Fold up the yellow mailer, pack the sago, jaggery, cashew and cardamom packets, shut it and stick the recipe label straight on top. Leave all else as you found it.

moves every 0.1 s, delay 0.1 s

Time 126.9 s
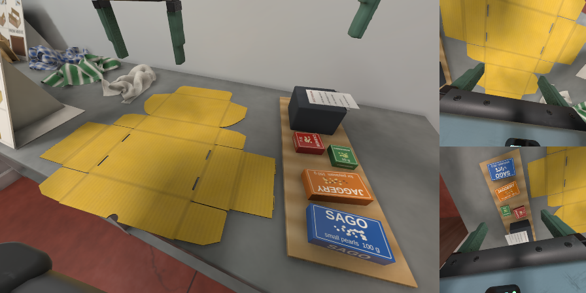C545 R551511301500600501404500527110e596492248 L469525333500600500404500528110e406500296

hold
R500497500 L500497500e501502502
R500491499e499493499 L500491499e502504506
R499484498e498485497 L500484499e503502507
R499478498501500500500e497479496 L499478499501500500500e504493504
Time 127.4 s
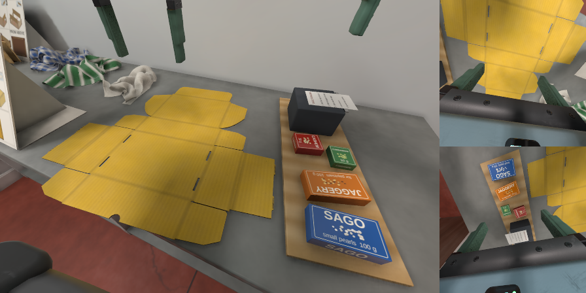C545 R551510301500600501404500527110e595492248 L469525333500600500404501529110e407502298

R500474499e495477497 L499474499e504484500
R500473500e494476497 L500473500e504478497
R500476500e494477497 L501476500e504477496
R500481501e496480497 L500481500e502480497
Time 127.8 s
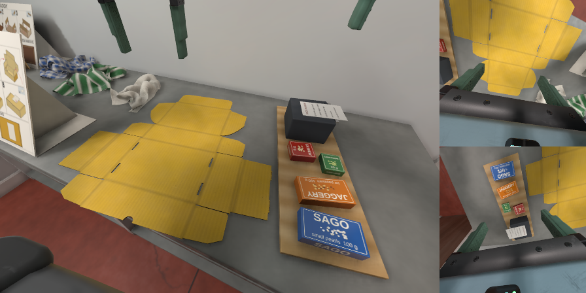C545 R552509304500600502404500527110e594493250 L470524336501600501404500529110e410507302

R500482501e497481498 L500482500e501481497
R500480501e497480498 L500480501e502479497
R500479500e496479497 L500479501e502478497
R501481500e497480497 L500481500e501480497
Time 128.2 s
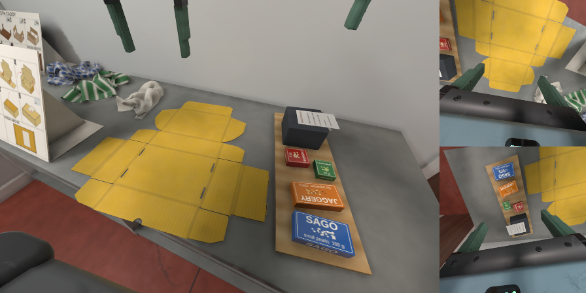C545 R553510307500600501404500527110e593494252 L470524339500600501404500529110e412508303

R500482500e497481498 L500482500e502481497
R500482501e497481498 L500482501e502481498
R500484501e498482499 L500485501e501482498
R501490501e500485499 L501490501499500500500e500485499
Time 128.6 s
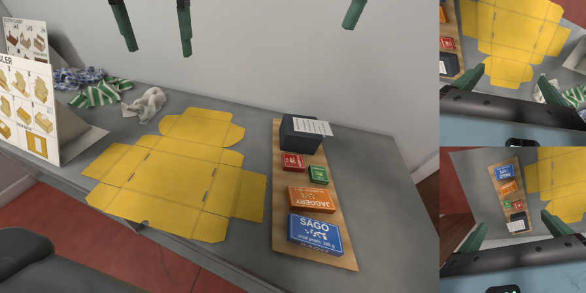C545 R554511309500600501404500527110e593494253 L471525342500600501404500529110e413508304

R501497501499500500500
R501500501
hold
hold
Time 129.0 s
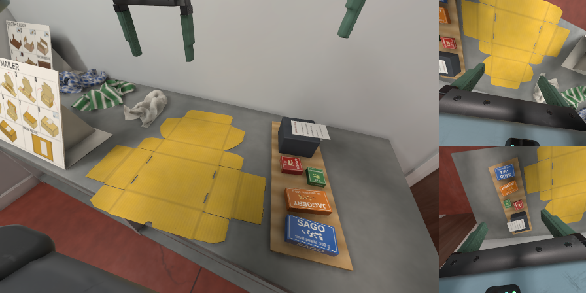C545 R554513311500600500404500527110e593494254 L472527343500600499404500529110e414507304

hold
hold
L500500500 B498504500
B496510500
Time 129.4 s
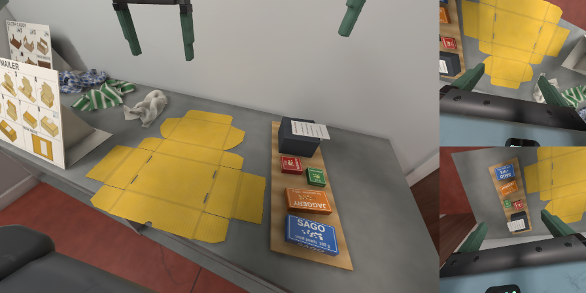C545 R554512311500600501404500527110e593494254 L472527343500600500404500529110e414507304

B493517501
B490524501
B487529501
B486532501
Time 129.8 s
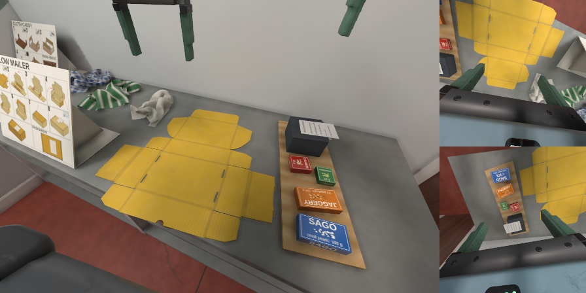C545 R554512311500600501404500527110e594494254 L471527343500600500404500529110e415507304

B485534502
B485534501
B486533501
B487531501
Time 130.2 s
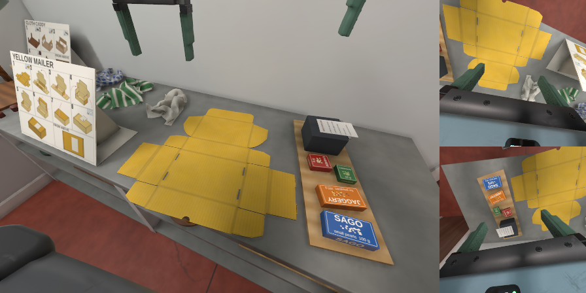C545 R554512311500600501404500527110e595494254 L472527343500600500404501529110e416507305

B489527501
B491522501
B493516501
B496509500
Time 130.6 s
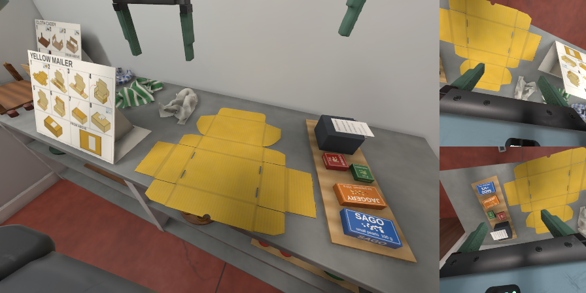C545 R554512311500600501404500527110e594494254 L472527343501600500404501529110e415507305

hold
hold
hold
hold
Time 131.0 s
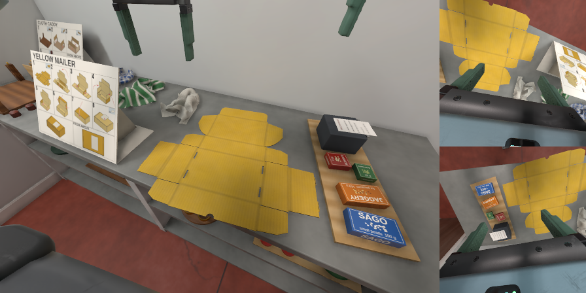C545 R554512311500600501404500527110e592493254 L472527343500600500404500529110e413507304

hold
R488502501502508515490 L519501497496492486490
R477503503503516530500 L540500493492484471500
R468497505500520536500 L549493491487480466500
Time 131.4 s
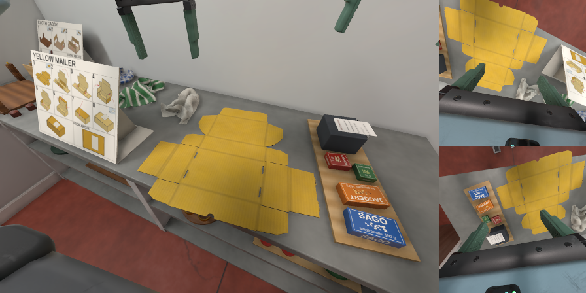C545 R551513311486599503407486535101e595495254 L477527342514599496403515521101e413508305

R461489505496520537500 L549484490483479466500
R458480504492521538500e517517498 L546475490479479467500e492515503
R460473504489521539500 L543468490476479467500
R464465504485520539500 L539461492472479469500
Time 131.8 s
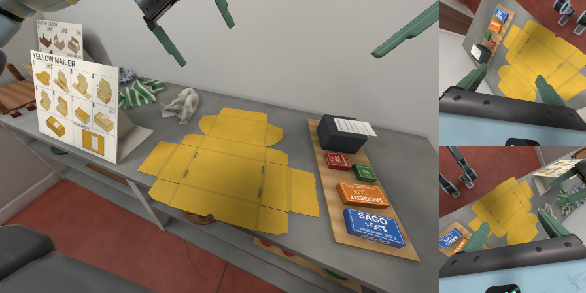C545 R537509313444582508435450558100e604503253 L495521338556582485417555488100e410516307

R469461505481519539500 L534457495469480470500
R474457507477517538500 L527452500466481471500
R480454509473516539500 L520449504462482472500e494513501
R487453512470514539500e506513501 L513448509459484473500e494511500
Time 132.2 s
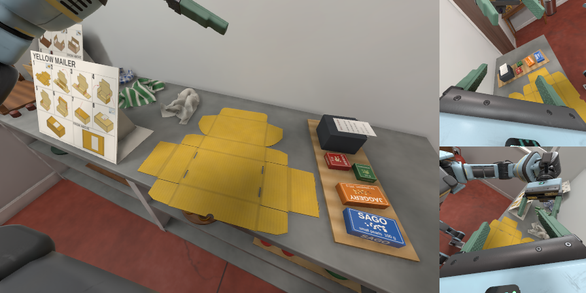C545 R522490315408537513492451587100e608511253 L510500335591535479461563433100e408523308

R494453515469513538500 L508449514458486474500e496510501
R501455519466511538500 L502452521456488474500e496511501
R506459523464509539500 L496455527454489474500
R512466529463508538500 L490462533453491475500
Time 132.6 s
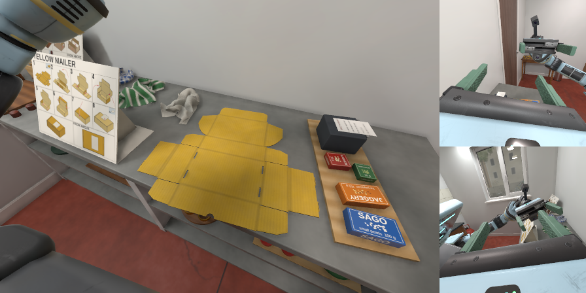C545 R520471322403491523523503597100e610515254 L513479343599489491493517402100e406526308

R517473533462506538500 L486469537453493476500
R521481536461505538500 L482477542452493476500
R521489536463504535500 L482486543454494477500
R514496524476503522500 L488493528471496485500
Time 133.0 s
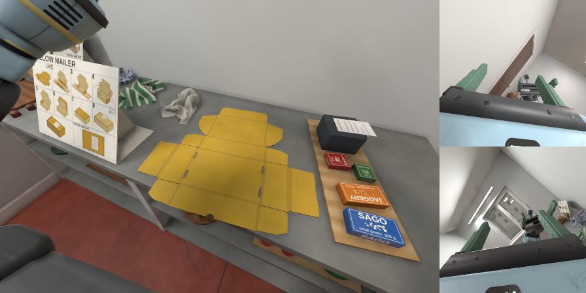C545 R528460336420461546511565575100e610519255 L507467359589460521497449414100e404528308

L495498510
R501499500499501502500
hold
L500501500500500500500
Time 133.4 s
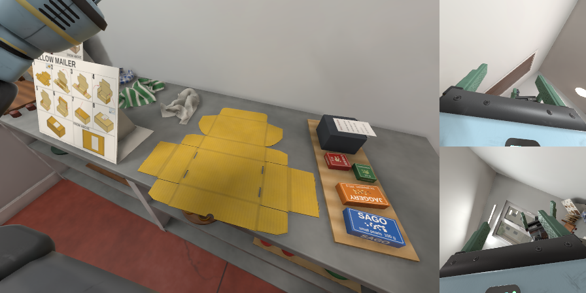C545 R530460340427458553503576564100e610519256 L505466364585457530494436424100e403528307

R502501504498500502500 L499501504497500498500
R512505519483501515500 L492504521480498490500
R522511535468503529500 L484509540461496481500
R525522542461504535500 L479519547453494477500
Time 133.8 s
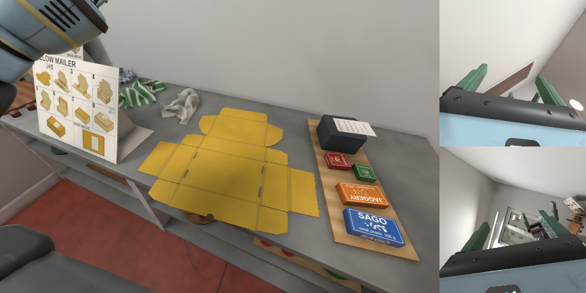C545 R533461346434457561491586551100e610520256 L502468370580456540488422438100e403528307

R524533541459505536500 L478530545451493477500
R522545538458507536500 L477541541450492477500e496490496
R519554533457508535500e495502505 L478550536451491478500e497495497
R514564527457509533500e494503507 L481561527451490480500e499495498
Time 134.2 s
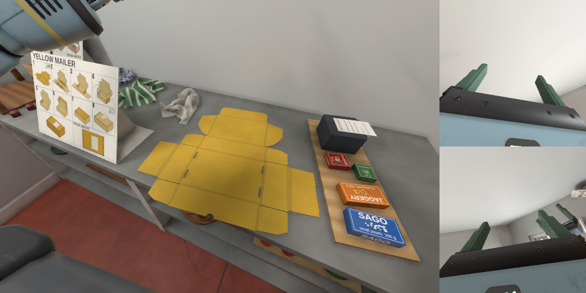C545 R543476362460475588445584499100e609519257 L493482388562475575461408501100e400523305

R510571519457511531500e493502507 L483567518451489482500e499498499
R504577508457512529500e492503508 L485573506452488484500
R500579498456513527500e491505508 L486577495451486486500e500502501
R497579487456514523500e491505509 L486576483452485490500e501500500
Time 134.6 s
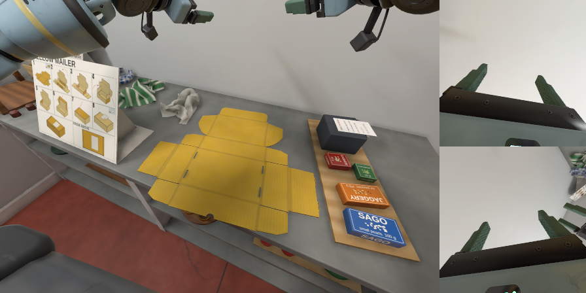C545 R547508369477521595412538470100e606521259 L486512394547521586435442550100e400524305

R495577476456515520500e490505509 L487573472453485493500e501502501
R494573465456517517500e490504509 L486570461453484496500e503502502
R492568457455518513500e488503509 L485565452454483499500e502500501
R492560448455518509500e488501508 L482556443455483503500
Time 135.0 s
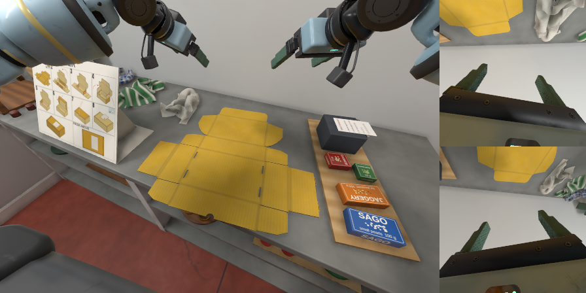C545 R544540357483571569402493484100e603523263 L480543381533572562418489557100e400525305

R494551442456518505500 L479546437456483506500
R497539436457519501500 L477535432457483510500
R499532441460518497500 L477528437461484513500e504501502
R504536477475511497500 L489533474476490509500e510507506
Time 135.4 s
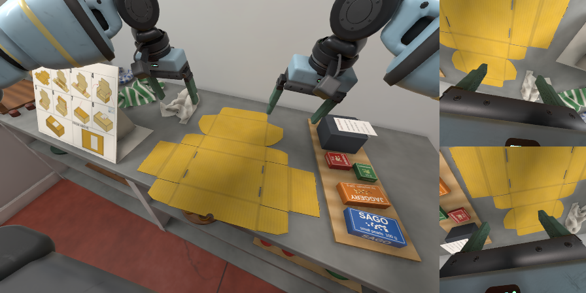C545 R542560331491598517403488519100e598524266 L470561353513598512406508534100e400525305

R508545516 L502544515e518515511
R511551535498501500500 L509551535498500501500
R511551537 L510551537
R510552531 L508552531
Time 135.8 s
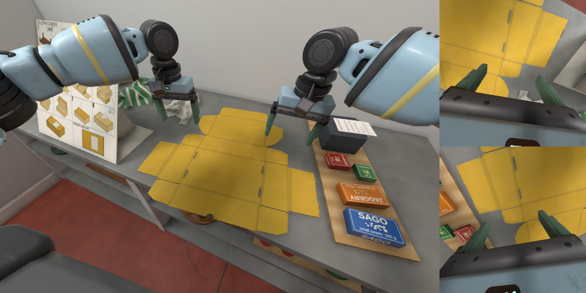C545 R546580337493600501404493528100e592532271 L471580358507600497404507527100e406531309

R508552524 L506552525
R506547516e488521505 L503548517e513520505
R505538510 L501539511
R503521505 L500522506
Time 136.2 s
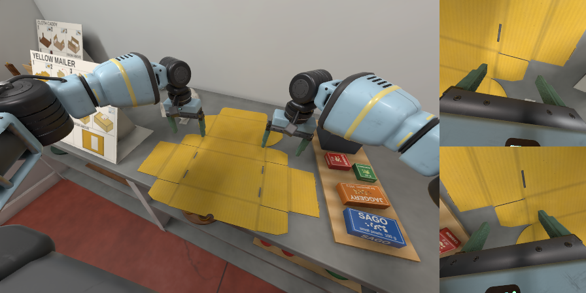C545 R549601345493600501404493528100e585544274 L473601367507600497404507527100e415541312

R501508502
hold
hold
hold
hold
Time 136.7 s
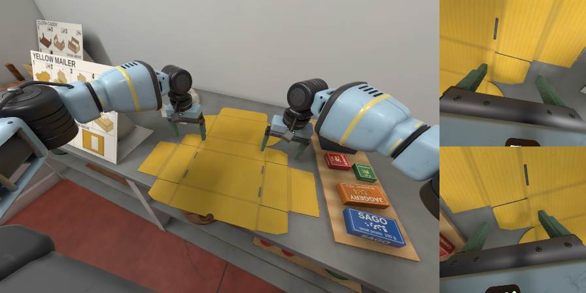C545 R549605346493600502404493528100e585546275 L473605368507600498404507527100e416544313

hold
R501499501 L501500501
hold
L501500500
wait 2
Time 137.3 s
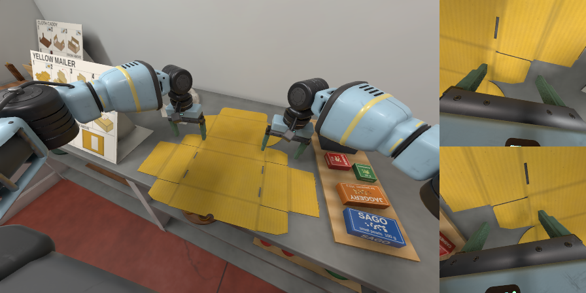C545 R549604346493600502404493528100e585546275 L474605368507600498404507527100e416544313

R497508498 L503507500
R496515497 L505513499
R497517498 L505516499
R497514500 L504514499
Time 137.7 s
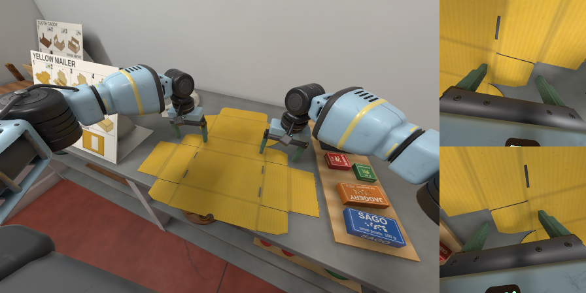C545 R548608346493600502404493528100e585548275 L475608368507600498404507527100e417545313

R495511501500500500500 L506512498
R492511502 L509512498
R489510503 L512511497
R486510504 L514511496
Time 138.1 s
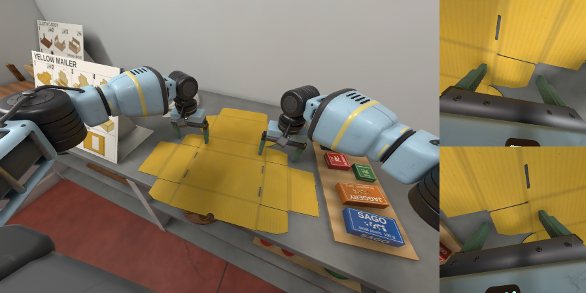C545 R548609347497600502404497528102e583549276 L475609369503600500404503527101e420546314

L514511496
hold
R491509502
hold
R491508502 L509510498
R493504501 L506505498
R495500501 L504500499
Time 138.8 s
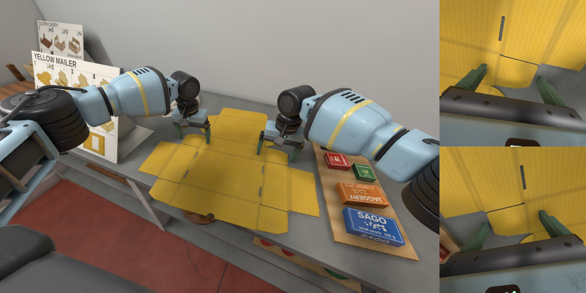C545 R547609347498600501404498528102e580549277 L477609368503600500404503527102e421546314

R497497500501500505500 L503497498
R497494499502500506500 L501494498499500495500
R498490497502500506500 L499490496499500494500
R497487495502500507500 L499487495498500493500e485494496
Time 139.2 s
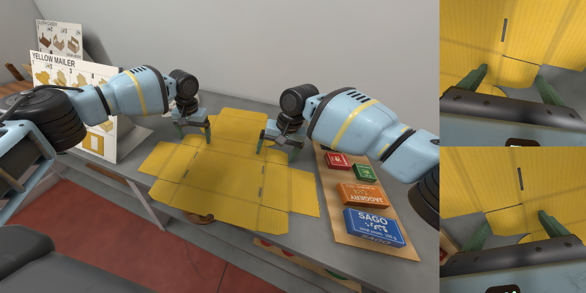C545 R545608346493600502404492527100e583549275 L477607367507600498404507527100e419546313

R495485495502500507500e515493495 L500485494498500493500
R493483495502500507492 L501484493498500493492
R491481496502500507500 L504482493498500493500
R490482497501500507484 L505482493498500493477
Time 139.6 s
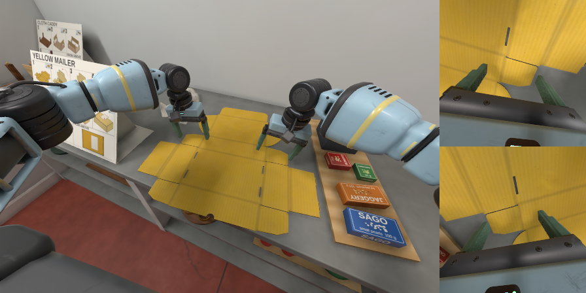C545 R543601344483598505405482527092e589546273 L477601364517598496405518527099e413543312

R488485500501500505500 L509484493498500495500
R486489501501500503482 L512489494499500497482
R483492503 L516493494
R483496504500500501484 L517496495500500499484
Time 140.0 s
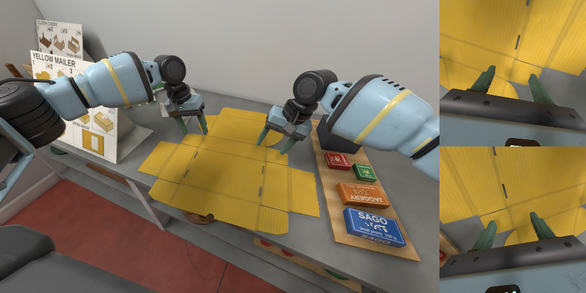C545 R538595343476597507407475526062e590545273 L481594361525597493407525527062e411542311

R482499505500500501500 L518499495499500499500
R482503506500500502490 L518503495499500498490
R481508506501500503500 L518508495499500497500
R482513505502500504500 L518512495499500496500e506505501
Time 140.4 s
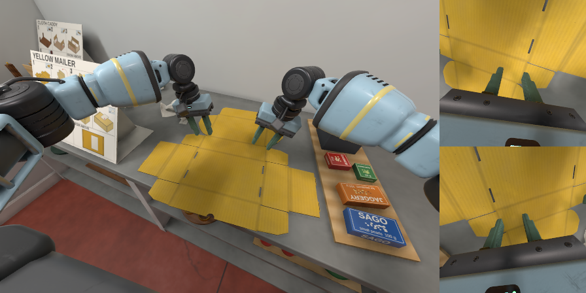C545 R531594346474596507407473526037e584545275 L488593359526596493407527526036e415543313

R484516505502500504500 L517516496499500496500
R486517504501500504500 L514518496499500496500
R489517503501500503500 L511517497499500497500
R492516502 L508515498
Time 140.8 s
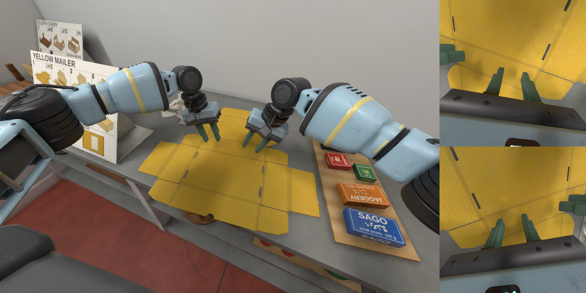C545 R523600348468594509409467526037e580550276 L495600357532594491409533526036e418546313

R496512501 L505512499
R499508500 L501508499
R500504500 L499504500
hold
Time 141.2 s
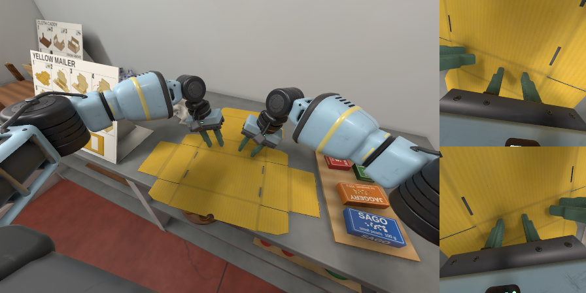C545 R521605348467594510410466526037e579553276 L498605356533594491410534526036e419549313

hold
hold
R502474498499500498500e502481501 L498481500500500499497
R503450494499499496504e504467502 L495462499500500499493
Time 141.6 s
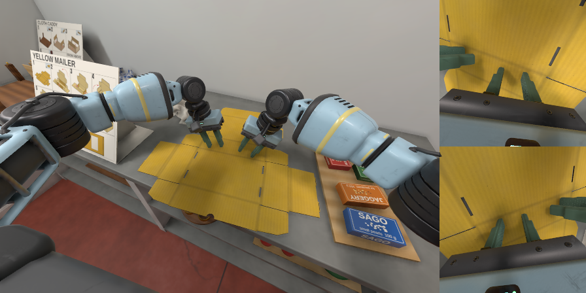C545 R521605348467594509410466526037e579553276 L498605356533594490410534526036e419549313

R500449486501493495500 L493455496501502498500
R496469478503486494512 L494464493501505498497
R494484478505478493500 L496478493504511496500
R492493478507471493509 L499491492508518494497e487498497
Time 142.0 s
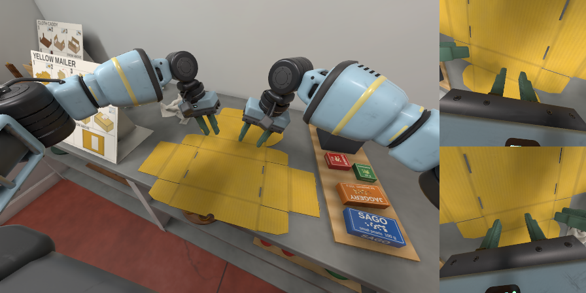C545 R521587341474596509404473511049e582542276 L495588355535593491412537531026e415543313

R491499474508468493500 L500498491509522493500
R490501472509469493508e511495496 L501500490509522493497
R489502471509469492500 L501502490509522493500
R489502471508468492509 L500503489509522493497
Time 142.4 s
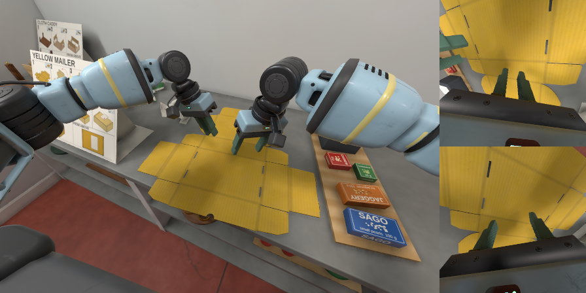C545 R517586330481598511408486464066e586540274 L495587351542590491431538561020e409543311

R489502471507468493500 L501504489509521493500
R489501472508469493508 L502504488509521493497
R489502473508469493500e501492499 L502505488509522493500
R489503474508469492508e501492499 L503506488508522493500
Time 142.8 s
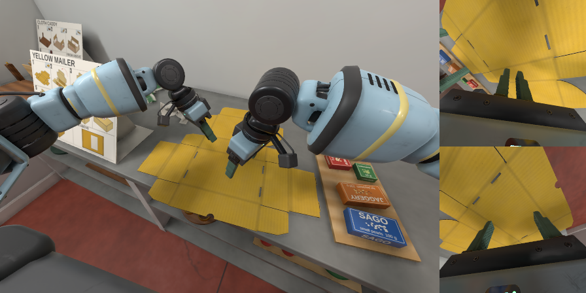C545 R512587318486598515434502425083e588539273 L495588346548587488459534585014e405547309

R489504476508470493500 L506510486508522494500
R486507476508473493506 L508515482507523496500
R480515472507484495500 L512517481507523496500e506509501
R473525466506494497504 L514519481507524496500
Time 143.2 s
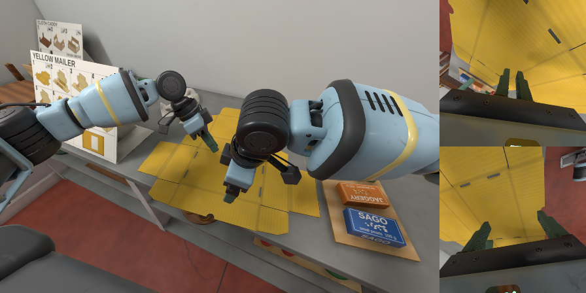C545 R507589307489597522471518406097e588537273 L498593339550584481492526596014e404552308

R473527469505499498500 L514520481507524496500
R478523477504500499500 L513519483506522497500
R488513488 L508512489504513498500
R496505495501500500500
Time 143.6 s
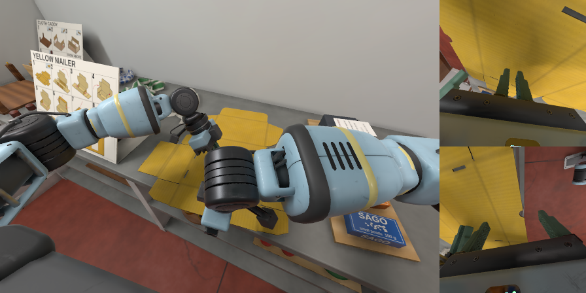C545 R497599296490595529474525407101e580541277 L503601332548584474523517596014e409557309

L500500500500501500500
L500500500
hold
hold
hold
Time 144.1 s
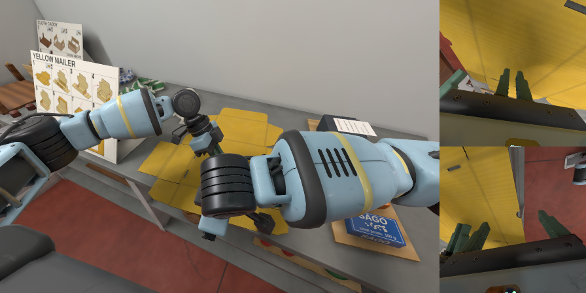C545 R496600295490595529474526407101e579541277 L504602331547584473527516595014e409558309

R516491517497501501500 L493494510499490504510
R532482532494501502500e529490490 L486489520498480508520
R539482536494504503500 L484487525498477510500
R536487533494508503500 L483488525498477510514e496482501
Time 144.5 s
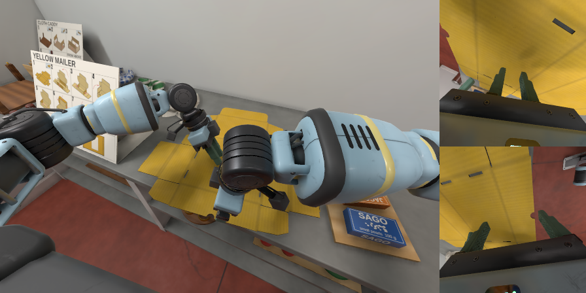C545 R505595304489596524472521406101e585539275 L500599336545587480508519598034e408555309

R529493526494518502500 L482490523498477509500e496481501
R522496519494527502500 L482492522498477509510e498486501
R520499517494531502500 L484495518497477509500e500490501
R522500518494532503500 L486497515496477509511
